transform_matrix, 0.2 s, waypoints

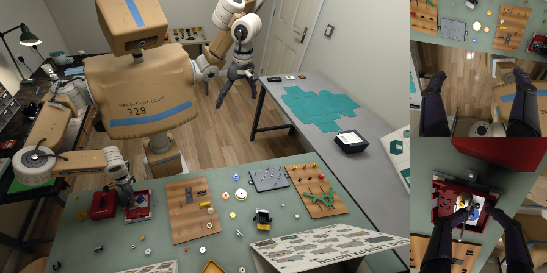R 253 -196 48, 0 0 -100, -100 -4 0, 19, tips 0 -16 146, 0 19 147. L 297 282 478, 0 0 -100, 0 -100 0, 126, tips 0 75 146, 0 -74 147. Base. Camera 794 -52 888, -65 27 -71, 39 92 -1
right matrix: 0.044 -0.999 0.000 0.253 -0.999 -0.044 -0.004 -0.196 0.004 0.000 -1.000 0.048; gripper: 0.019; thumb: 0.000 -0.016 0.146; index: 0.000 0.019 0.147
left matrix: 1.000 0.000 -0.002 0.297 0.000 -1.000 -0.002 0.282 -0.002 0.002 -1.000 0.478; gripper: 0.126; thumb: 0.000 0.075 0.146; index: 0.000 -0.074 0.147
base: 0.000 0.000 0.000

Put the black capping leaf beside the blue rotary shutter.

right matrix: 0.043 -0.999 0.000 0.254 -0.999 -0.043 -0.006 -0.196 0.006 0.000 -1.000 0.082; thumb: 0.000 -0.017 0.146; index: 0.000 0.018 0.147
